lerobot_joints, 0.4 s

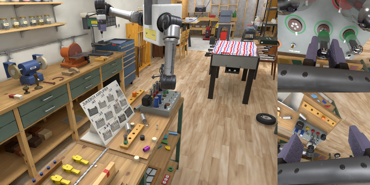R joints 106 45 -87 121 -73 97 -103, 415 -170 627, 0 0 -100, 0 -100 0, 94. L joints 15 22 -117 119 3 -93 71, -23 50 141, 0 -1 -100, -70 -71 0, 24. Torso joints 659. Base. Camera 735 1448 808, -32 -86 -41, -93 36 -2
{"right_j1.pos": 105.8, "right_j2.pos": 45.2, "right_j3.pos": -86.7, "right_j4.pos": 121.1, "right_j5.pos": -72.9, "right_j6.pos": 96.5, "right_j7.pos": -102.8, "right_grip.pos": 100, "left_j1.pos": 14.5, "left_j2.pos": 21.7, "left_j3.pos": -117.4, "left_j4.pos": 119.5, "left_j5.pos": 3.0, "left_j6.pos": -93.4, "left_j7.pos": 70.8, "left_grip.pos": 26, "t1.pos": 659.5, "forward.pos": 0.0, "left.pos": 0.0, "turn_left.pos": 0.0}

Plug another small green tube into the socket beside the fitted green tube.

{"right_j1.pos": 105.8, "right_j2.pos": 45.2, "right_j3.pos": -86.7, "right_j4.pos": 121.1, "right_j5.pos": -72.8, "right_j6.pos": 96.5, "right_j7.pos": -102.8, "right_grip.pos": 100, "left_j1.pos": 14.5, "left_j2.pos": 21.8, "left_j3.pos": -117.3, "left_j4.pos": 118.4, "left_j5.pos": 2.9, "left_j6.pos": -92.2, "left_j7.pos": 70.6, "left_grip.pos": 0, "t1.pos": 659.5, "forward.pos": -0.1, "left.pos": -0.1, "turn_left.pos": 0.0}
